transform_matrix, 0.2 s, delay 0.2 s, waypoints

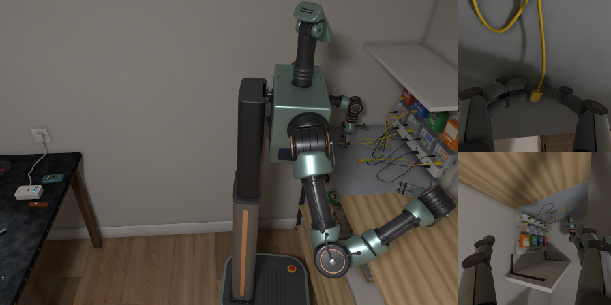R 476 -177 286, 30 76 -58, -93 36 0, 126, tips 0 -75 146, 12 74 147, -12 74 147. L 371 488 8, -3 1 -100, -4 -100 0, 25, tips 0 21 129, 12 -21 130, -12 -20 130. Base. Camera -70 -1085 1096, -9 79 -60, 99 11 0
right matrix: -0.206 -0.933 0.296 0.476 -0.539 0.360 0.762 -0.177 -0.817 -0.002 -0.577 0.286; gripper: 0.126; thumb: 0.000 -0.075 0.146; index: 0.012 0.074 0.147; middle: -0.012 0.074 0.147
left matrix: 0.999 -0.041 -0.026 0.371 -0.041 -0.999 0.005 0.488 -0.026 -0.004 -1.000 0.008; gripper: 0.025; thumb: 0.000 0.021 0.129; index: 0.012 -0.021 0.130; middle: -0.012 -0.020 0.130
base: 0.000 0.000 0.000

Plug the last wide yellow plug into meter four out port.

right matrix: -0.211 -0.931 0.298 0.476 -0.538 0.366 0.760 -0.176 -0.816 0.000 -0.578 0.286
left matrix: 0.998 -0.067 0.009 0.371 -0.067 -0.998 0.000 0.488 0.009 0.000 -1.000 0.008; thumb: 0.000 0.022 0.129; middle: -0.012 -0.021 0.130
